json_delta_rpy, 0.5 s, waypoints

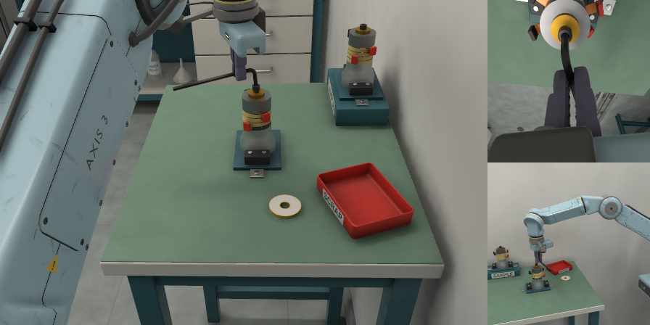R 713 -137 166, -1 0 -100, -93 -36 1, 6. Camera 7 -191 504, 80 6 -60, 5 -100 -4

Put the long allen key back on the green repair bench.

{"arm": {"position": {"x": -11.5, "y": -8.4, "z": 2.4}, "rotation": {"roll": 2.8, "pitch": 0.9, "yaw": 26.2}, "grip": 0.03}}
